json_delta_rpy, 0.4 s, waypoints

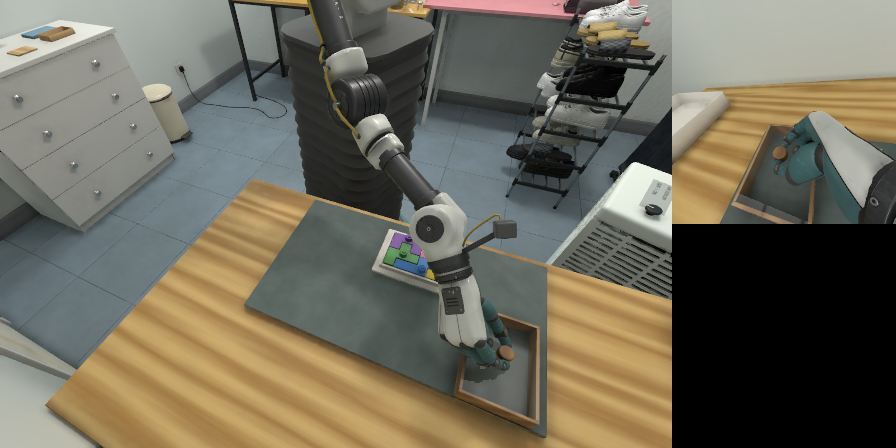R 681 -394 61, 69 27 -67, 36 -93 0, 8, tips 15 31 124, 16 64 125, 6 44 71, -10 40 63, -21 39 57. Base. Camera 632 -685 569, -49 43 -76, 69 73 -4

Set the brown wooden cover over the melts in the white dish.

{"arm": {"position": {"x": 0.0, "y": -0.2, "z": 19.7}, "grip": 0.00, "thumb": {"thumb_x": 1.0, "thumb_y": 12.0, "thumb_z": -3.4}, "index": {"index_x": 1.5, "index_y": -11.2, "index_z": -3.5}, "middle": {"middle_x": 0.0, "middle_y": 0.1, "middle_z": -4.9}, "ring": {"ring_x": 0.1, "ring_y": -0.1, "ring_z": -4.6}, "little": {"little_x": 0.2, "little_y": 0.1, "little_z": -3.1}}}
